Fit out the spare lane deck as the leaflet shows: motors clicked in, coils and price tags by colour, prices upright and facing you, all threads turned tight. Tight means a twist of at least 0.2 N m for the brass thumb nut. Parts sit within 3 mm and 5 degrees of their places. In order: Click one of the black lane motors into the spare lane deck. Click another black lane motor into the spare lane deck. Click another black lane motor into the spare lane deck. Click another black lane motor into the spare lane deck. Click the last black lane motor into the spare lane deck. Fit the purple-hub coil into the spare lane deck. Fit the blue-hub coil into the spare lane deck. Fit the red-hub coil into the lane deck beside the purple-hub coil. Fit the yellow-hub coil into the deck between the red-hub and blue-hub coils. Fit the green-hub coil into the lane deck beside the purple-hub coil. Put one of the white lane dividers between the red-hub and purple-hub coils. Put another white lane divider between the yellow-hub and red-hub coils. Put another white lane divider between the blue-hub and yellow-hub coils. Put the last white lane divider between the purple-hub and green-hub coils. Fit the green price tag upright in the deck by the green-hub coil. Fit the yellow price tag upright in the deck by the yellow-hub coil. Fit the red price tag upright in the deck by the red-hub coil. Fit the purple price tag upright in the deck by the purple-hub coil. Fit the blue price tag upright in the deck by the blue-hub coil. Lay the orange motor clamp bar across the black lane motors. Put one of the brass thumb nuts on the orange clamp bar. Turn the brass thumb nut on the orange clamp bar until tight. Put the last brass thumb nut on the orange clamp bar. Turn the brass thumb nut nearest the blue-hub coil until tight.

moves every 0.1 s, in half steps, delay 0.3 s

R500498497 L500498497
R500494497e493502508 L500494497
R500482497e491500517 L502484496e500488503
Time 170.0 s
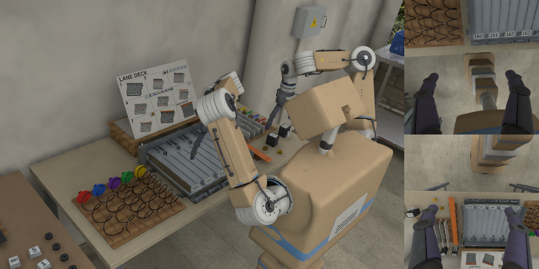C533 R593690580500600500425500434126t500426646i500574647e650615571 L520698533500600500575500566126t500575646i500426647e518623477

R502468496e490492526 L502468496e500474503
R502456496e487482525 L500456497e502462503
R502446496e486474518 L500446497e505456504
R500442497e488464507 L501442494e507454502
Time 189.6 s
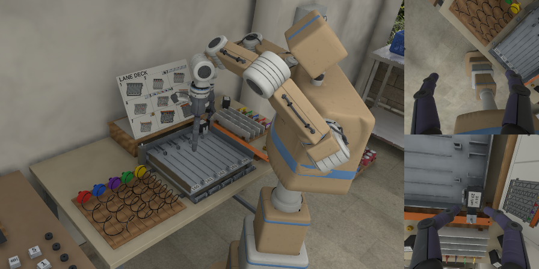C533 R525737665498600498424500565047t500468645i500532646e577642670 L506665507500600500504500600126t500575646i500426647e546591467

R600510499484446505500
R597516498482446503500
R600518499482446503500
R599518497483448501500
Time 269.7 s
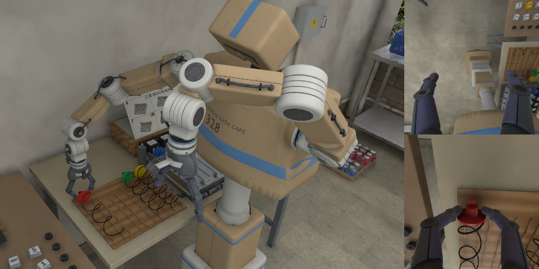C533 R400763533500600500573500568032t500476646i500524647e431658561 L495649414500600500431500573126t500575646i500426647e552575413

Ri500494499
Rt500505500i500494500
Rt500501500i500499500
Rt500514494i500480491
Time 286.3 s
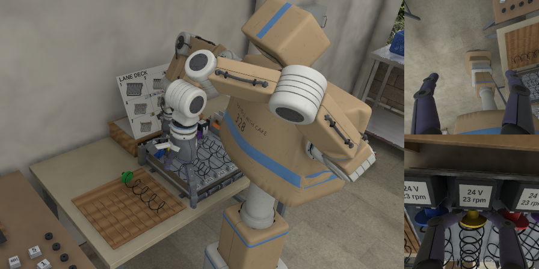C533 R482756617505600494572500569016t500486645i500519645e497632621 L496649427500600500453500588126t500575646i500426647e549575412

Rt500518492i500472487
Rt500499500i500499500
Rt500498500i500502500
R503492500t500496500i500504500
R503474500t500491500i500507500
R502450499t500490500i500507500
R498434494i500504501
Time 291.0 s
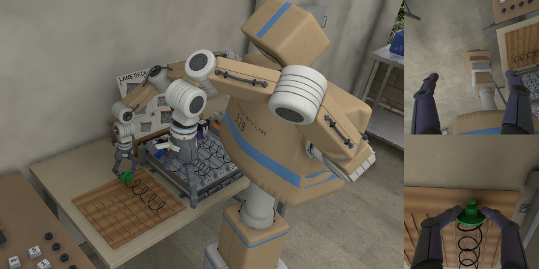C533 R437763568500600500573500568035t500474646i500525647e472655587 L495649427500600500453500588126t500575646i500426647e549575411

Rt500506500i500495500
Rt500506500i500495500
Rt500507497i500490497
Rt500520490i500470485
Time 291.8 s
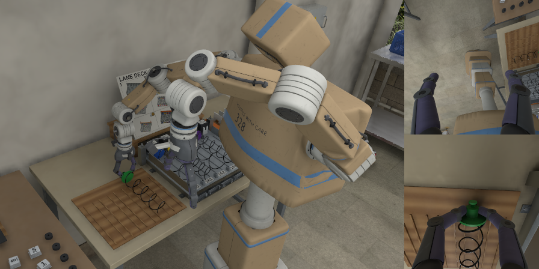C533 R437764567500600500573500568017t500485646i500518646e472655587 L495649427500600500453500588126t500575646i500426647e549575411

R503434500t500534479i500452466
R504412499
R509392498
R512380499
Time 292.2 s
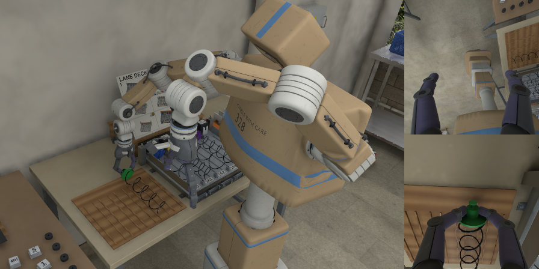C533 R437754568500600500573500568016t500485645i500518646e472651591 L495649427500600500453500588126t500575646i500426647e550575411

R519382498
R525390496
R525412496
R519438498
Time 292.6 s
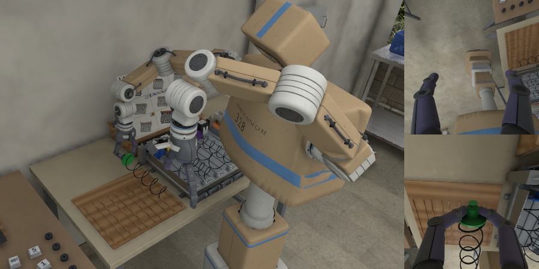C533 R439734568499600500573501568016t500485645i500518646e474639600 L495649427500600500453500588126t500575646i500426647e550575411

R512466499
hold
hold
hold
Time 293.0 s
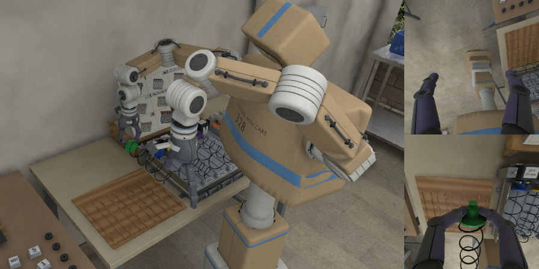C533 R442721567500600500573500568016t500485645i500518646e476634604 L495649427500600500453500588126t500575646i500426647e549575411

B499500499
B495497492
B488493480
B479488464
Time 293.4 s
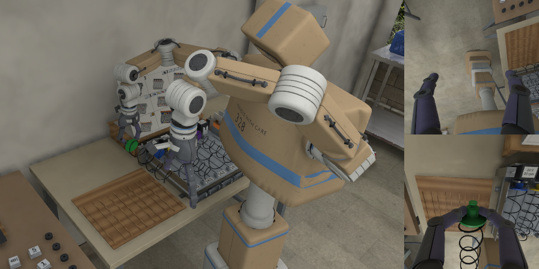C533 R442721567500600500573500568016t500485645i500518646e476634604 L495649427500600500453500588126t500575646i500426647e550575411

B471484450
B463480438
B457478429
B454477424
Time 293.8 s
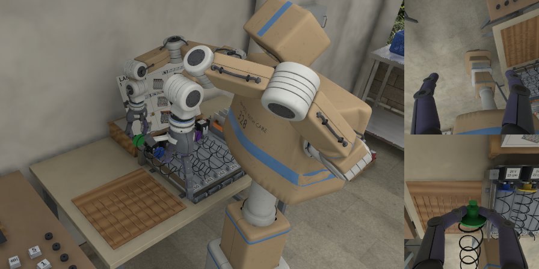C533 R454721585500600500579500561016t500485645i500518646e491634620 L494649441500600500462500592126t500575646i500426647e547575421

B454476423
B456477425
B459478431
B463480438
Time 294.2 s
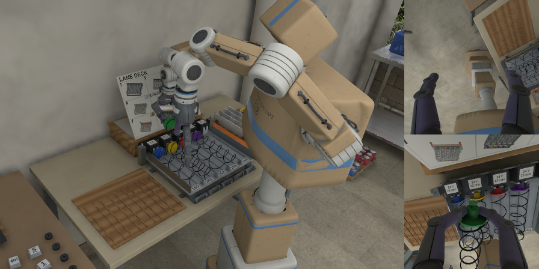C533 R487721625500600500590500543016t500485645i500518646e530634649 L497649476500600499482501598126t500575646i500426647e543575443

B470484450
B478488463
B487493479
hold
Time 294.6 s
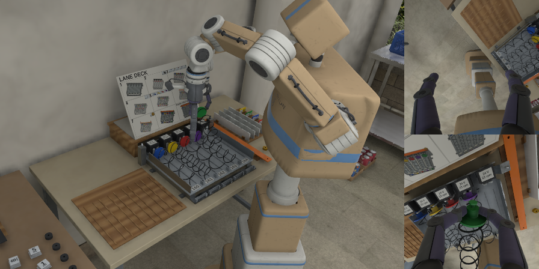C533 R524721653500600500597500525016t500485645i500518646e567634667 L505649505500600499501501600126t500575646i500426647e544575463

hold
hold
hold
hold
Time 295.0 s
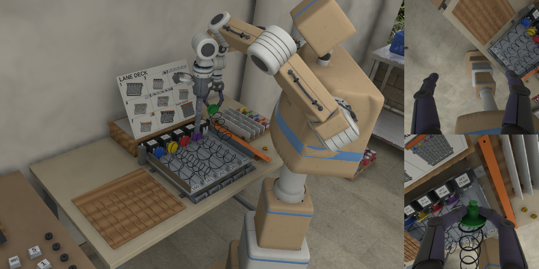C533 R528721655500600500597500523016t500485645i500518646e575634670 L506649507500600500503500600126t500575646i500426647e545575467

hold
hold
hold
hold
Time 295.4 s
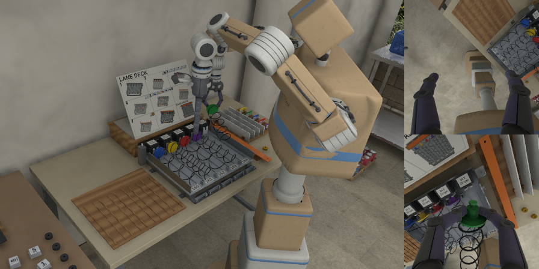C533 R529721656500600500597500523016t500485645i500518646e576634671 L506649508500600500503500600126t500575646i500426647e545575467

hold
R502502499500492500500
R503508500497484500500
R498516501497474500500
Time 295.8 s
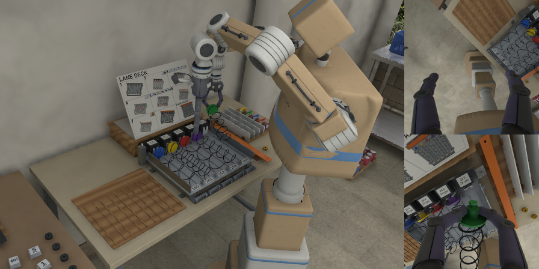C533 R528721655500600500597500524016t500485645i500518646e576634670 L506649507500600500503500600126t500575646i500426647e545575467

R497522502497466500500
R497526502497460500500
R498526504497458500500
R498528504497462500500
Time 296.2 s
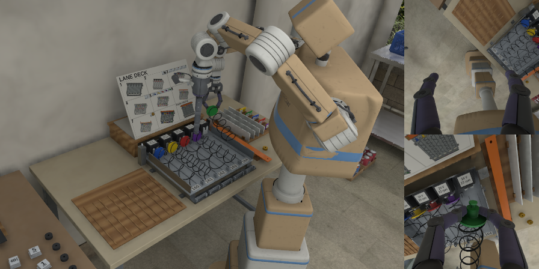C533 R528725656501600498592500539016t500485645i500518646e575636670 L506649508500600500503500600126t500575646i500426647e545575467

R500530503499466498500
R500542500499476498500
R502554499499484498500
R502556499
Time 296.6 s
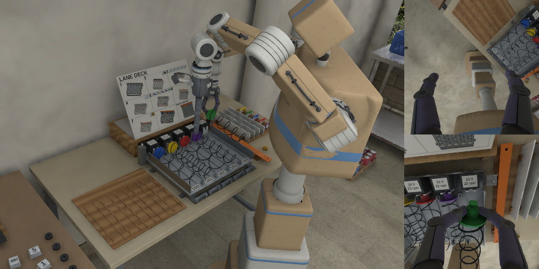C533 R527733657503600497576500565016t500485645i500518646e572638668 L506649508500600500503500600126t500575646i500426647e545575467

R502544499
R503524498
hold
R503496498
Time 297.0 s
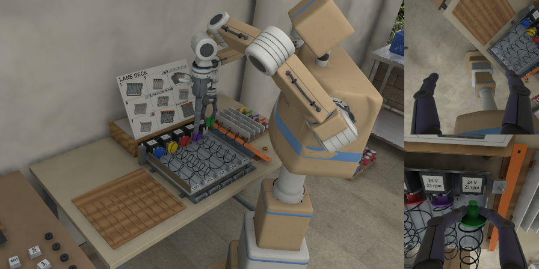C533 R526743657504600496573500568016t500485645i500518646e569644665 L506649508500600500503500600126t500575646i500426647e545575467

hold
hold
R501500494500498500500t500533479i500451465
R499506493
R501512494500498500500
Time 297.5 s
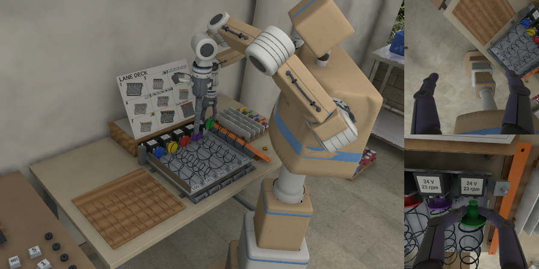C533 R527744657503600496573500568016t500485645i500518646e569644665 L506649508500600500503500600126t500575646i500426647e545575467

R503516498
R503518498
R502516499
R500508500
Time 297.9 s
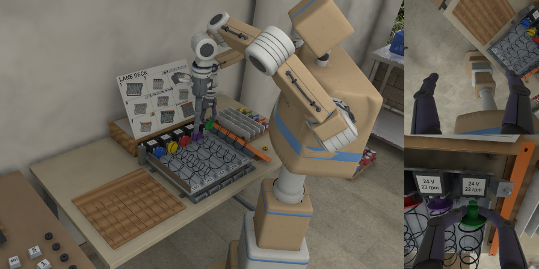C533 R526747657504600496572500569016t500485645i500518646e568646664 L506649508500600500503500600126t500575646i500426647e545575467

R498502504
R498502501
R502508499
R502514496
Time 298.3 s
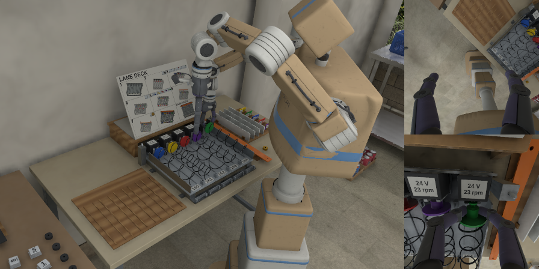C533 R526750657504600496572500569016t500485645i500518646e567647663 L506649508500600500503500600126t500575646i500426647e545575467

R502516496
R503514498
R503510498
R503504498
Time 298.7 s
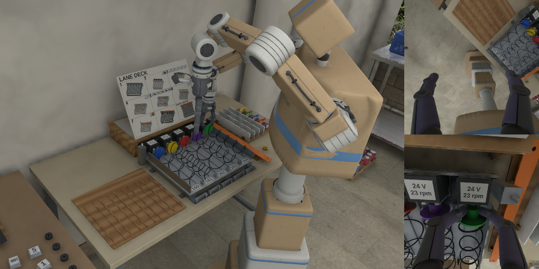C533 R526753657504600496573500569016t500485645i500518646e566649662 L506649508500600500503500600126t500575646i500426647e545575467

hold
hold
hold
Rt500518492i500472487
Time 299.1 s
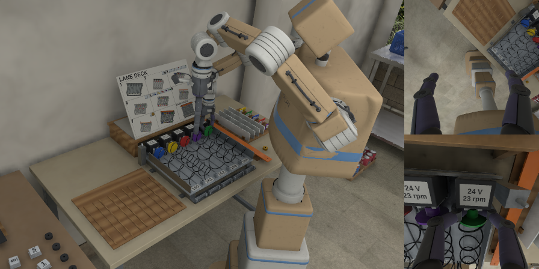C533 R526755657504600497572500569016t500485645i500518646e565650661 L506649507500600500503500600126t500575646i500426647e545575467

Rt500501500i500499500
R502496499t500498500i500502500
R502492499t500497500i500504500
R502476499t500493499i500507500
R504456499t500491500i500508500
R506434501t500494500
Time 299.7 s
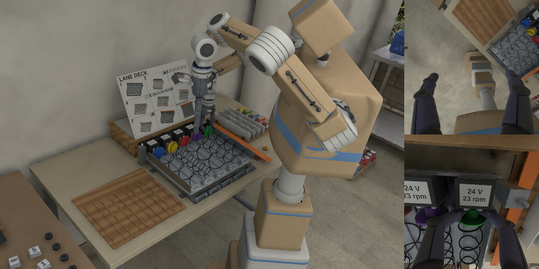C533 R525755657504600497572500569021t500482646i500519646e565650661 L506649508500600500503500600126t500575646i500426647e545575467

R512428506i500501500
R526444520
R538468533
R532486528
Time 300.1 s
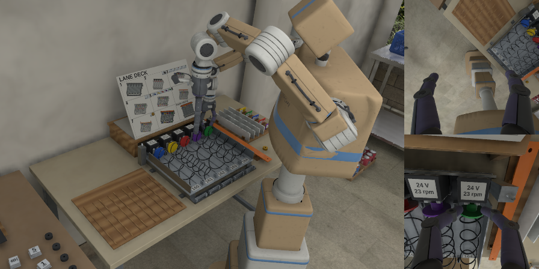C533 R526746658503600497573500569036t500474646i500527646e569644665 L506649508500600500503500600126t500575646i500426647e545575467

R516494511500500500500
hold
hold
R537498532t500504500i500496500
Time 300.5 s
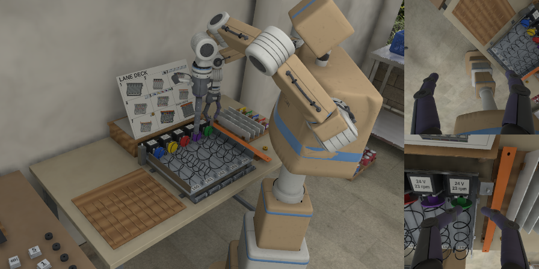C533 R531740664503600496572500569035t500474646i500525646e574641669 L506649508500600500503500600126t500575646i500426647e545575467

R574502569501500502500
R597508589502502503500t500504500i500496500
R597512587t500501500i500499500
R596516582t500508497i500488496
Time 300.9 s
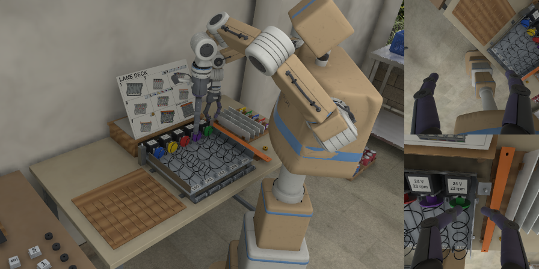C533 R538741670503600497573500569029t500477646i500523646e580639671 L505649507500600500503500600126t500575646i500426647e545575467

R598520578501500502500t500502500i500498500
R599522575504500502500t500510497i500486495
R600522574504500502500t500497502i500503502
R598520568502500503500t500506498i500489497
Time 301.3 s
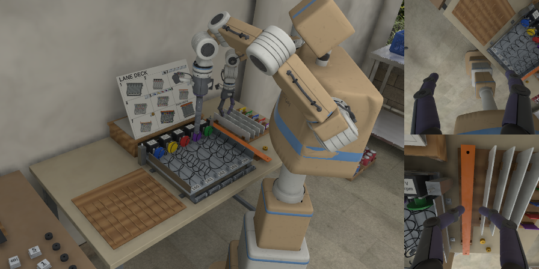C533 R555744686502600497573500568019t500482644i500517645e593635675 L506649508500600500503500600126t500575646i500426647e545575467

R595520563502500503500t500495502i500507503
R572524548
R548524529
R521514511
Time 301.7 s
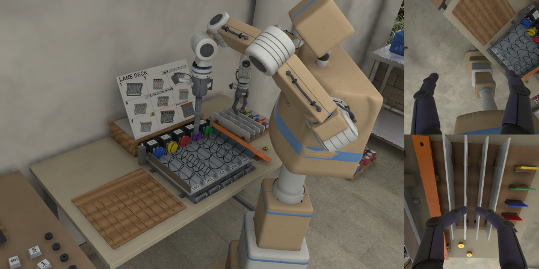C533 R575749701501600499573500568010t500485644i500511644e598634675 L506649508500600500503500600126t500575646i500426647e545575467

R508504501
hold
hold
R502512496t500505500i500496500
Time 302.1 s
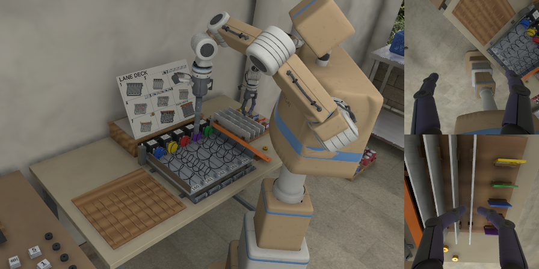C533 R583754707500600500573500568021t500481646i500519646e598637675 L506649508500600500503500600126t500575646i500426647e545575467

R504526495
R504530495t500505500i500496500
R503522498t500505500i500495500
R503510498t500505500
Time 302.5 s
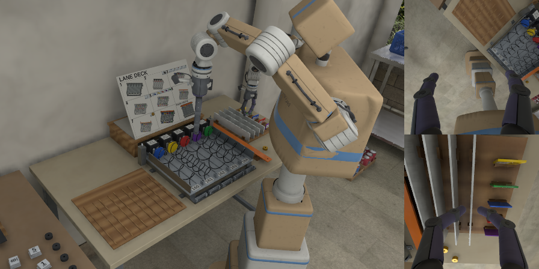C533 R584757706500600500573500568016t500484646i500517646e597640674 L506649508500600500503500600126t500575646i500426647e545575467

Rt500505500i500495500
Rt500505500i500495500
Rt500505500i500495500
Rt500504500i500495500
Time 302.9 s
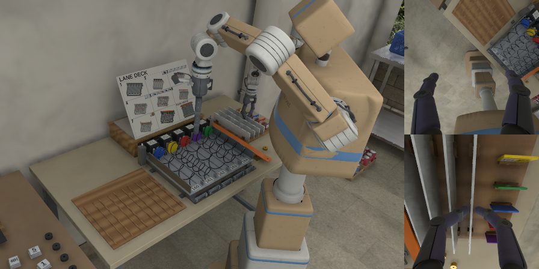C533 R584760706500600500573500568007t500489646i500512646e596643673 L506649508500600500503500600126t500575646i500426647e545575467

R500498497t500505497i500492496
R500498497t500510494i500483491
Rt500515491i500476486
Ri500478488
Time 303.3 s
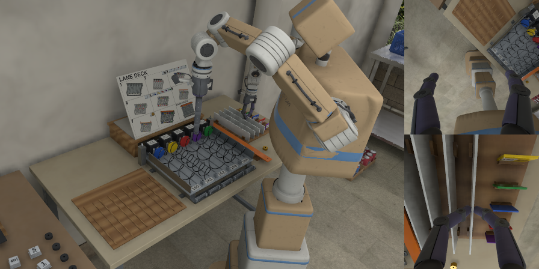C533 R584760706500600500573500568000t500493646i500510647e596643673 L506649508500600500503500600126t500575646i500426647e545575467

Ri500478488
R503484498
R503466498
R500442497
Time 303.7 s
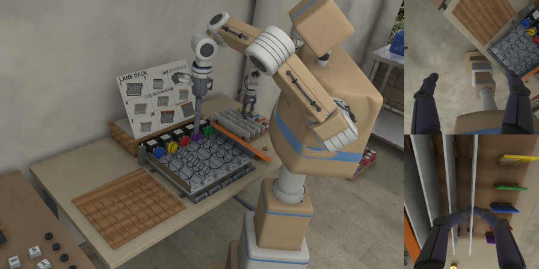C533 R583761706500600500573500568000t500494645i500508646e596643673 L506649508500600500503500600126t500575646i500426647e545575467

R499422496
R493418485
R481432469
R461446447
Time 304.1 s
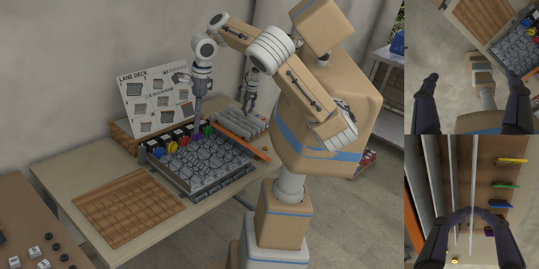C533 R583751706500600500573500568000t500494645i500508646e600634675 L506649508500600500503500600126t500575646i500426647e545575467

R441458424
R428462407
R423462397499500498500
R426460395
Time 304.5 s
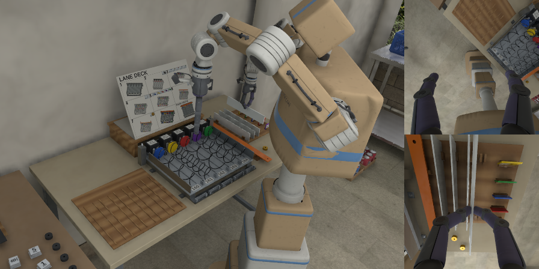C533 R574739694500600500573500568000t500494645i500508646e605625676 L506649508500600500503500600126t500575646i500426647e545575467

R428460394
R432462393
R434464392499500498500
R438472391
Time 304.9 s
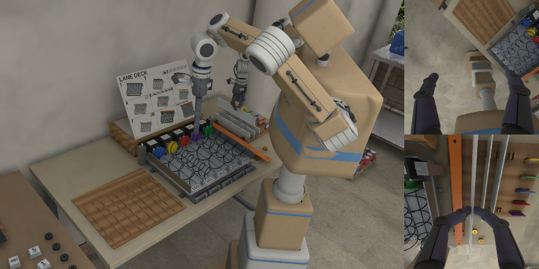C533 R560732676501600500573499568000t500494645i500508646e601626676 L506649507500600500503500600126t500575646i500426647e545575467

R439484385e414540483
R443496380499500498500
R445502380e393534464
R453508377e386524451
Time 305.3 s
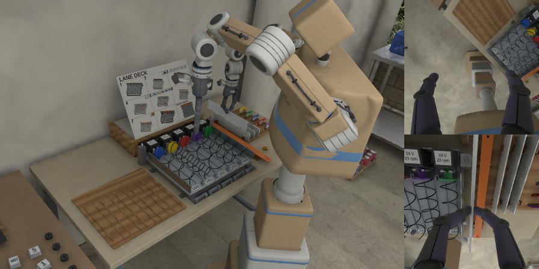C533 R547727654501600500573499568000t500494645i500508646e589634674 L506649508500600500503500600126t500575646i500426647e545575467

R457508379499502498500e385504442
R460508382e386494431
R464508391499500498500e397488425
R473518412e420494433
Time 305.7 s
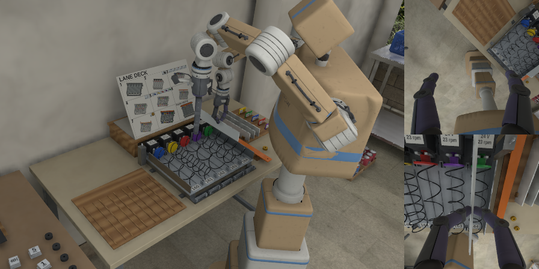C533 R535729629502600500573499568000t500494645i500508646e566638665 L506649508500600500503500600126t500575646i500426647e545575467

R484534439500500500500
R494546469
R500552487
R502540496
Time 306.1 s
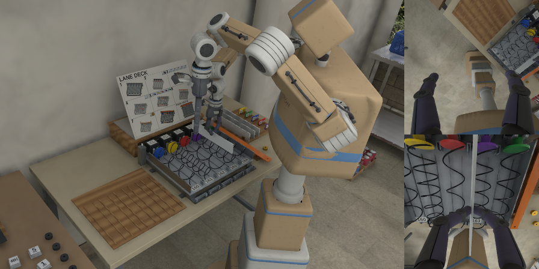C533 R529733611503600500573498568000t500494645i500508646e549638652 L506649507500600500503500600126t500575646i500426647e545575467

hold
hold
R502496499
hold
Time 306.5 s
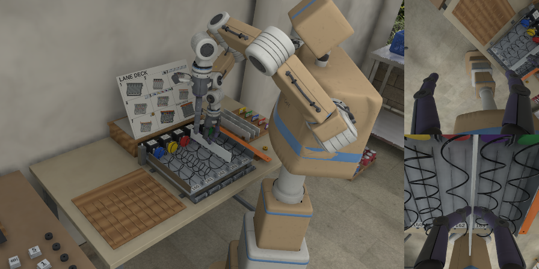C533 R529742610504600500573498568000t500494645i500508646e548643649 L506649508500600500503500600126t500575646i500426647e545575467

R502506499499500498500
R502520499495500496500
R503524500493500498500
R505514504495500496500
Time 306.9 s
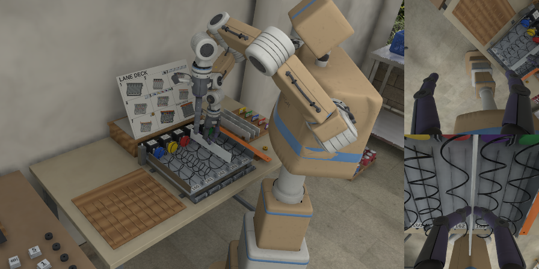C533 R528743610504600499573498568000t500494645i500508646e548643649 L506649507500600500503500600126t500575646i500426647e545575467

R507502502
R507500502498500497500
R506504501
R503508500501500502500
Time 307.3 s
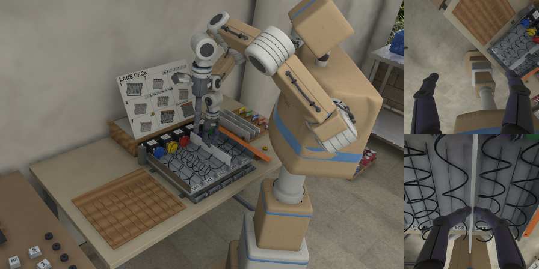C533 R529746611506600496573499568000t500494645i500508646e550645650 L506649508500600500503500600126t500575646i500426647e545575467

R500510500505500506500
R498508501509500508500
R497504500509500508500
R496502498506500505500
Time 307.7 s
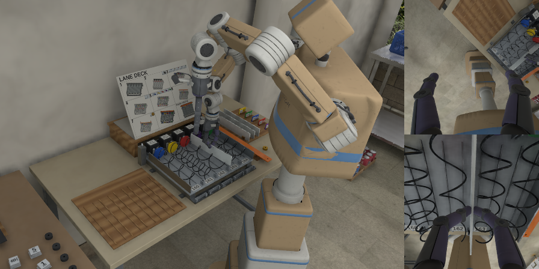C533 R529748611506600496573499568000t500494645i500508646e550646650 L506649508500600500503500600126t500575646i500426647e545575467

R496500495504500505500
R496498495
R498498497
R503498500
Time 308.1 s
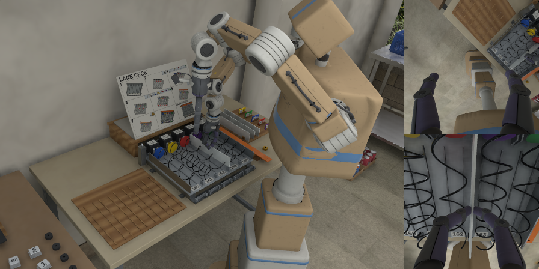C533 R528749611501600501573499568000t500494645i500508646e549647648 L506649507500600500503500600126t500575646i500426647e545575467

R505498504
R506498505
R506500501
R505504496502500503500
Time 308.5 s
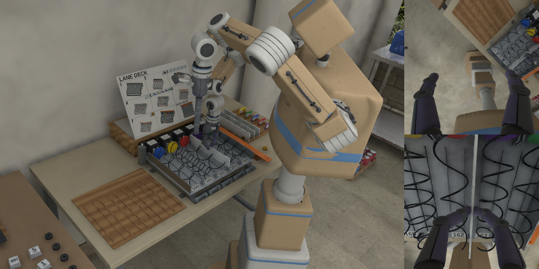C533 R528750611501600501573499568000t500494645i500508646e549647648 L506649507500600500503500600126t500575646i500426647e545575467

R502506493
R504508492
R505506494
hold
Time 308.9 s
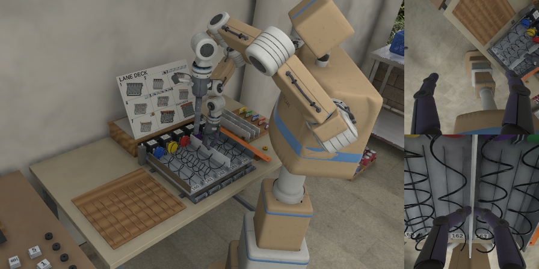C533 R529751611500600502573499568000t500494645i500508646e549648648 L506649508500600500503500600126t500575646i500426647e545575467

hold
hold
R502498499502500499500t500507497i500488495
Rt500501500i500499500
Rt500498500i500502500
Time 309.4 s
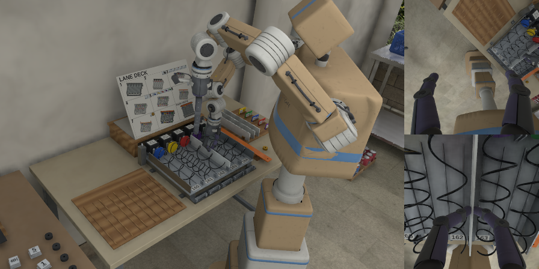C533 R529752611499600502573499568000t500494645i500508646e549649648 L506649508500600500503500600126t500575646i500426647e545575467

R503496498t500496500i500504500
Rt500489500i500509500
R502492499t500488500i500510500
R502474499t500492500i500507500
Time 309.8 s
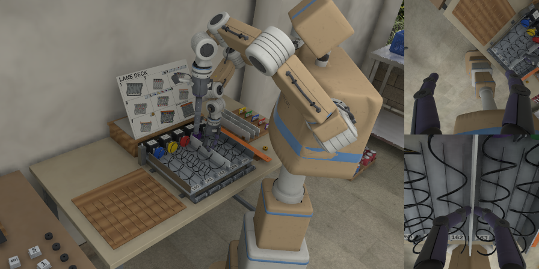C533 R529752611500600502573498568003t500491645i500511646e549649647 L506649507500600500503500600126t500575646i500426647e545575467

R502454499i500503500
R504442505
R508442517500500500500
R518460547
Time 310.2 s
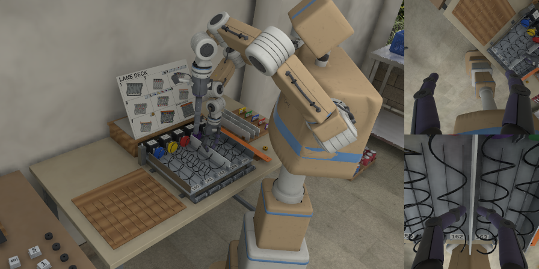C533 R529749611500600502573499568022t500480646i500519646e549647648 L506649508500600500503500600126t500575646i500426647e545575467

R527480578
R535494604
R542498617
R547500620499500498500
